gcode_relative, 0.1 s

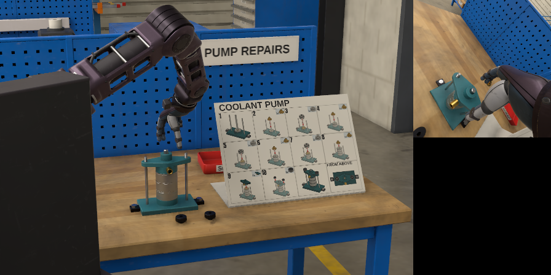R 202 -614 196, 0 0 -100, 98 -17 0, 75, tips 13 -5 105, 20 83 106, 6 83 105, -8 34 55, -18 33 49. Base. Camera -1010 488 712, 67 -68 -30, -72 -70 0

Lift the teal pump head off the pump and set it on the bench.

G91 G1 X2.8 Y1.2 Z-1.0
